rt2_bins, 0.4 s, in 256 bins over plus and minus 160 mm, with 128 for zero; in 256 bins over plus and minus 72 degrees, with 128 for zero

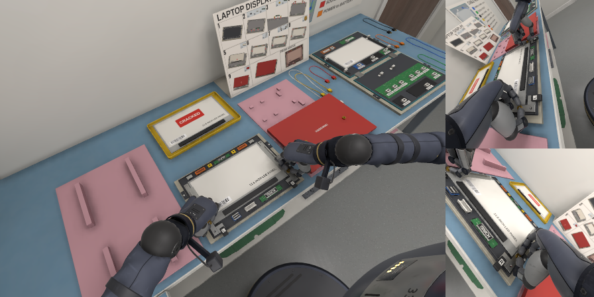R 414 -159 1, 6 1 -100, 95 31 6, 1, tips 17 35 106, 19 56 108, 6 45 63, -10 43 56, -22 42 51. L 422 123 0, 3 -4 -100, -43 90 -5, 0, tips 20 -35 106, 19 -57 108, 6 -43 71, -10 -40 63, -21 -39 57. Base. Camera 216 185 634, 50 -30 -82, -57 -82 -5

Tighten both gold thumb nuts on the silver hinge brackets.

0 128 128 128 128 128 128 255 128 128 128 128 128 128 128 128 128 128 128 128 128 128 128 128 127 128 128 128 61 255 128 128 128 128 128 128 128 128 126 128 128 126 128 128 126 128 128 128
